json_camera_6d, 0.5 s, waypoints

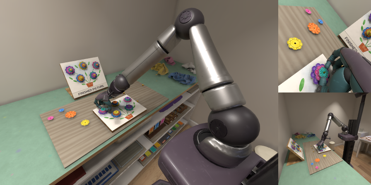R -206 99 723, -8 83 56, -93 -27 26, 13, tips 17 27 107, 17 65 108, 6 45 62, -10 42 56, -22 42 50. Base. Camera 542, 9 -83 -56
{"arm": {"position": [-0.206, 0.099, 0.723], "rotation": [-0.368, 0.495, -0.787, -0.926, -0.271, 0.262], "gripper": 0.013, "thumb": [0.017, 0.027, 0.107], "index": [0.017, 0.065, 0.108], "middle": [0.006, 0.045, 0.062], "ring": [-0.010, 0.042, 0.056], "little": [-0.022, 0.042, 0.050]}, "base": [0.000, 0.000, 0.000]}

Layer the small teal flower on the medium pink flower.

{"arm": {"position": [-0.205, 0.094, 0.719], "rotation": [-0.368, 0.496, -0.787, -0.926, -0.271, 0.262], "gripper": 0.014, "thumb": [0.017, 0.025, 0.107], "index": [0.017, 0.067, 0.108], "middle": [0.007, 0.045, 0.062], "ring": [-0.010, 0.042, 0.056], "little": [-0.021, 0.041, 0.051]}, "base": [0.000, 0.000, 0.000]}
